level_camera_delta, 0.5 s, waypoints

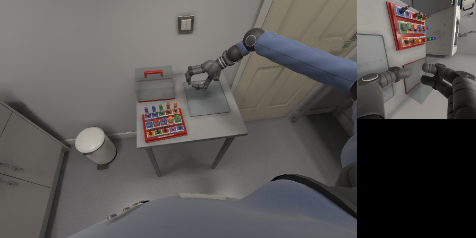R 62 657 641, -77 63 -11, -64 -77 4, 20, tips 0 -22 159, 15 21 160, -15 20 160. Base. Head -8 57. Camera 1676, 0 84 54, 100 0 0

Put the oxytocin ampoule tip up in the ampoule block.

R541536556518486439501t500500500i500500500m500501500 B500500500 E500499
